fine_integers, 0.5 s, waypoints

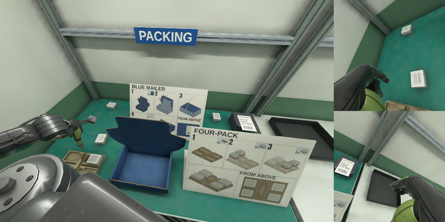R 483 -389 388, 0 0 -100, 100 0 0, 96, tips 15 -12 123, 21 106 124, 4 106 125, -13 107 122, -28 104 102. L 188 524 145, -9 6 -99, -57 -82 0, 53, tips 15 0 124, 15 -93 126, 6 -43 74, -10 -40 66, -21 -39 59. Base. Camera 93 36 626, 63 32 -71, 45 -89 0
48292,-38949,38776,-22212,-22214,-1,9600,1493,-1204,12306,2112,10564,12424,394,10632,12533,-1255,10667,12163,-2815,10435,10223,18848,52408,14540,-29671,9279,1591,5344,1468,21,12402,1501,-9320,12552,627,-4327,7379,-963,-4000,6615,-2123,-3931,5918,0,0,0

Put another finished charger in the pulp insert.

48343,-38932,38757,-22215,-22212,-8,9600,1492,-1200,12307,2113,10562,12425,393,10631,12533,-1256,10666,12164,-2815,10434,10224,21043,53381,14319,-30883,3848,2590,5350,1476,44,12406,1504,-9339,12550,629,-4335,7340,-965,-4028,6537,-2105,-3939,5920,12,7,0
